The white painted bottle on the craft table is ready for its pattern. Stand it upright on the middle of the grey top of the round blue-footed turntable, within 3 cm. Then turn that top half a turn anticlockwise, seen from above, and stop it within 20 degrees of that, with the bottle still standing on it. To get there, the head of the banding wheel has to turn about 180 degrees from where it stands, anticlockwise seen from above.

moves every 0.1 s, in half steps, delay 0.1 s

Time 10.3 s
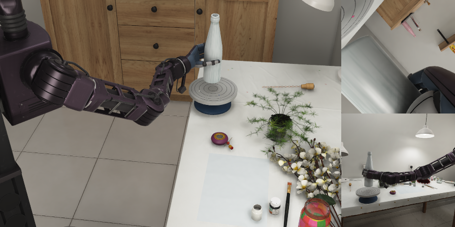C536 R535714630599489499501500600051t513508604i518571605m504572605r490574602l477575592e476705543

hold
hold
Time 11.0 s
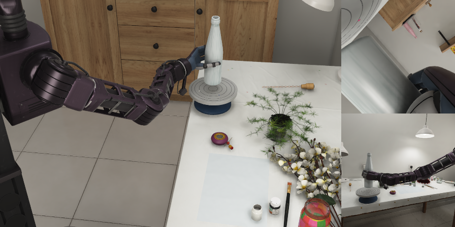C536 R536717630599488499501501600051t513508604i518571605m504572605r490574602l477575592e476705543

R500522500
R498518499500500500500
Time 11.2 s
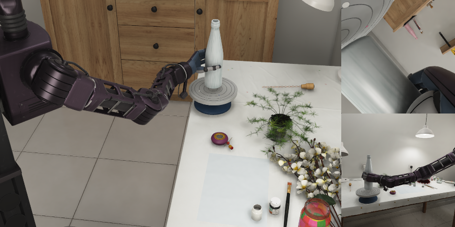C536 R537720630599488500501502600051t513508604i518571605m504572605r490574602l477575592e475706544

R497514501
R497512501
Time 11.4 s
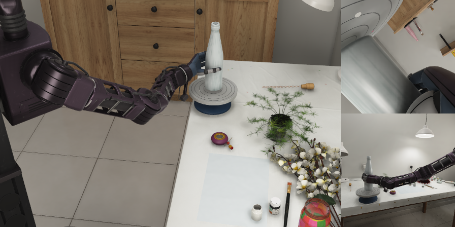C536 R537723630599488500501502600051t513508604i518571605m504572605r490574602l477575592e474706546

R497506501
hold
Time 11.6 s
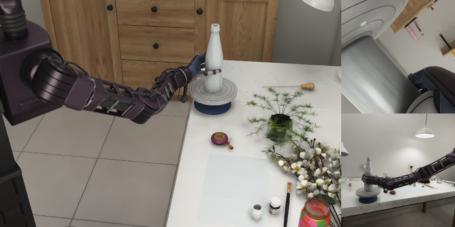C536 R537724630599487500501502600051t513508604i518571605m504572605r490574602l477575592e473706546

hold
R498502499t500531493i499483498m500490498r500495500l501498501
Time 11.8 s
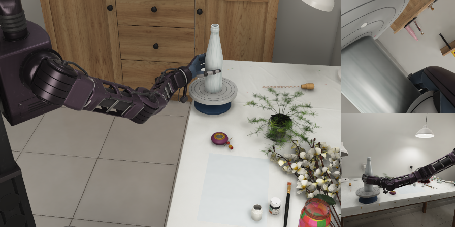C536 R537724630599487500501502600051t513508604i518571605m504572605r490574602l477576592e473706546

Rt500511499i500494500m500497500r500498500l500499500
Rt500499500i500501500m500501500r500501500l500501500
Rt500498500i501504500m500503500r500504500l500503499
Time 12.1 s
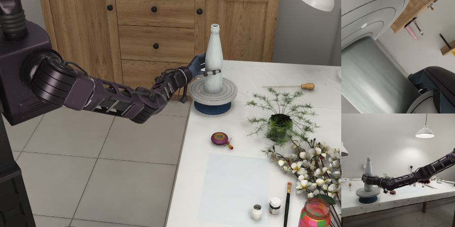C536 R537724630599487500501502600053t513506604i517571605m504572605r490574602l476576591e473706546

Rt500497500i501506500m500505500r500506500l500505498
Rt500485499i500516499m500517499r500512500l500510495
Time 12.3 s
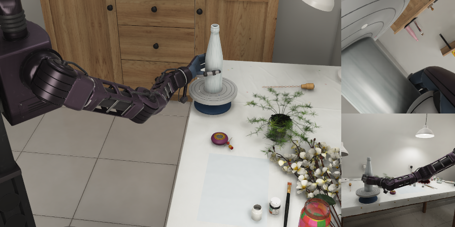C536 R537724630599488500501502600058t513504604i518575605m504575605r490578602l476578591e473706546

Rt500482498i500513500m500515500l501509496
Rt500487499i499508500r500507500
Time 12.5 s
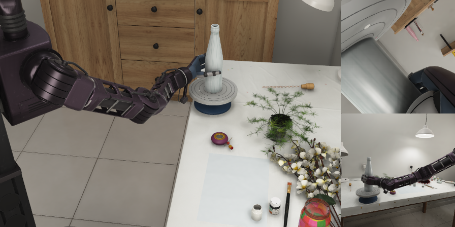C536 R537725630599488500501502600074t513497604i518584605m504584605r490584602l476582589e473706546

Rt500496499i500503499r500505500l500505497
Ri500501500r500503500
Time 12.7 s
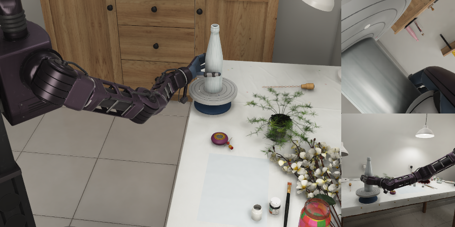C536 R537724630599488500501502600081t513488603i518588605m504590605r490588602l477586587e473706546

Rt500501501
Ri500502499
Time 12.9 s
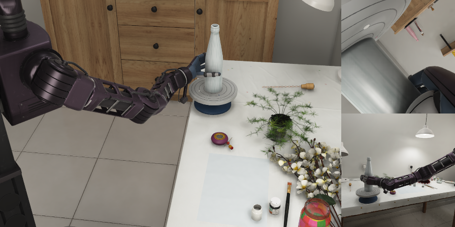C536 R537724630599488500501502600081t513489603i518589604m504590605r490590602l477588585e473706546

hold
hold
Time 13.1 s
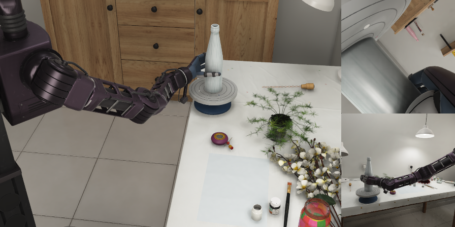C536 R537724630599488500501502600081t513489603i518589604m504590605r490590602l477588585e473706546

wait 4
R496498500
R479498500
